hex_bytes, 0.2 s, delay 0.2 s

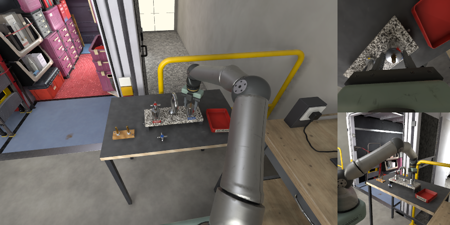R 127 620 691, 0 100 1, 86 0 -51, 50. Base. Head -8 44. Camera 735, 0 70 72, 100 0 0

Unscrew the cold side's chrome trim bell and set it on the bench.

8008027F98018023C3A2B800800800800800
